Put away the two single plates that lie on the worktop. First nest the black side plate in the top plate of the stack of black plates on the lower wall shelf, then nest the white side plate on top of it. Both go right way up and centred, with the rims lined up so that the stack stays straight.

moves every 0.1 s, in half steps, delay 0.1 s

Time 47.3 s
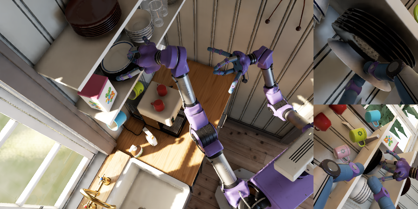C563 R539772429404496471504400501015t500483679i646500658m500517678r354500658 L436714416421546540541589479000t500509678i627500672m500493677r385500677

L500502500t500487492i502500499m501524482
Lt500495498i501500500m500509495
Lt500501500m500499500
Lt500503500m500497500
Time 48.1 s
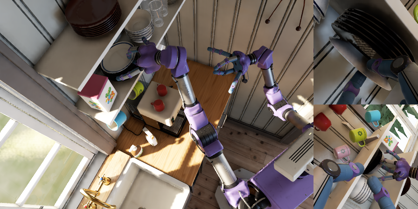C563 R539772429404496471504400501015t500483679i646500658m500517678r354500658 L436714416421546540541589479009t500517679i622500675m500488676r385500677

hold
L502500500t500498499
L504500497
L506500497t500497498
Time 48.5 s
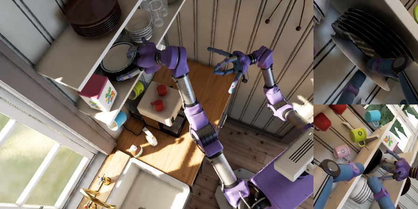C563 R539772429404496471504400501015t500483679i646500658m500517678r354500658 L437714416421546540541589479010t500517678i621500676m500487677r385500677

L507500495
L511500494
L513502494t500498499
L515502494
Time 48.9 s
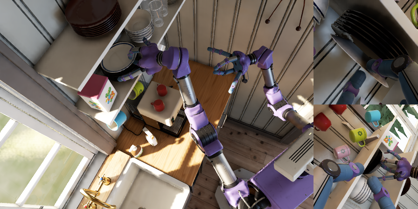C563 R539772429404496471504400501015t500483679i646500658m500517678r354500658 L439714415421546540541589479008t500515677i621500676m500487677r385500677

L519502491
L526500484
L536500481t500499500i509500495m500499500r496500498
L551498474500502500500t500502501i515500490m500497501r485500492
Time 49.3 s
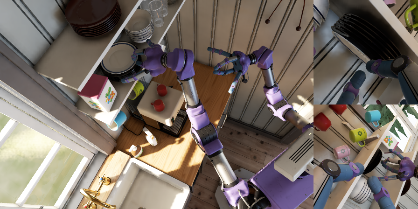C563 R539772429404496471504400501015t500483679i646500658m500517678r354500658 L445715412421545541541589480007t500514677i621500676m500487677r384500677

L568490468500504502500t500503502i521500485m500497502r483500491
L578474466505512509500i516500488m500497502r479500487
L582460468510522515500i511500492r483500488
L580452468511526517500r488500491
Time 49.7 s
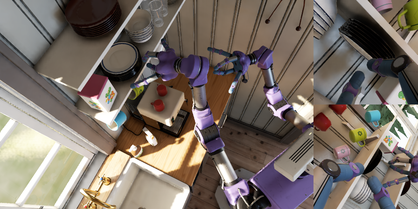C563 R539772429404496471504400501015t500483679i646500658m500517678r354500658 L458711406422540548534592480013t500517679i635500666m500484678r365500666

L577452471511526517500i505500496m500499500r492500494
L565458476510524515500i505500496
L550470483508520513500i505500496r498500498
L527482490i505500496
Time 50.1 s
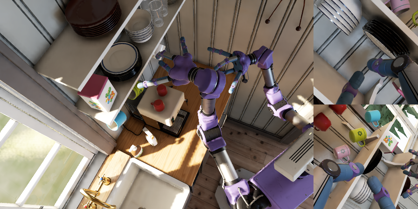C563 R539772429404496471504400501015t500483679i646500658m500517678r354500658 L473701400428526564520597483014t500517679i640500663m500483678r354500658

Li505500496
hold
hold
Li502500498
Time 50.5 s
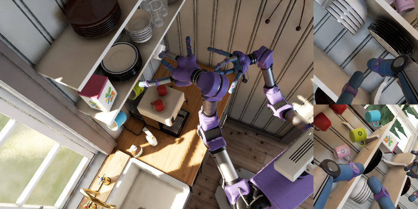C563 R539772429404496471504400501015t500483679i646500658m500517678r354500658 L476699400429524566517597483014t500517679i644500659m500483678r354500658

hold
hold
Li503500497
hold
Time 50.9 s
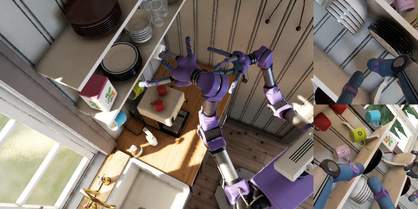C563 R539772429404496471504400501015t500483679i646500658m500517678r354500658 L476699400429524566517597483014t500517679i644500660m500483678r354500657

hold
hold
hold
hold
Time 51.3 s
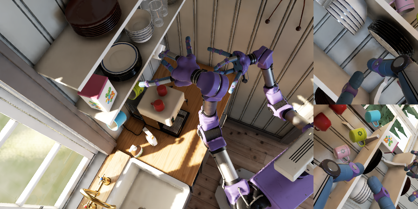C563 R539772429404496471504400501015t500483679i646500658m500517678r354500658 L476699400429524566517597483014t500517679i644500660m500483678r354500657

done
